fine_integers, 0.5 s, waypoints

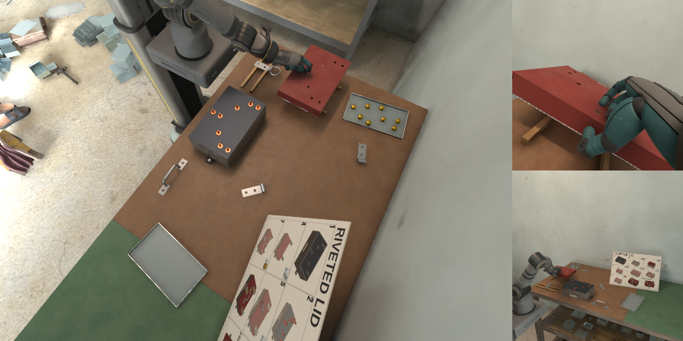R 493 40 76, 36 37 -86, 92 -1 39, 25, tips 14 13 91, 13 65 93, 5 37 57. Base. Camera 677 -535 702, -19 29 -94, 85 52 -1
49318,4033,7564,20536,22015,8362,2504,1363,1338,9087,1305,6530,9257,519,3673,5688,0,0,0

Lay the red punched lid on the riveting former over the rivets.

44547,-4180,12447,20649,22083,8211,1012,1373,2747,8695,1603,5032,8555,517,3673,5675,1,23,-1
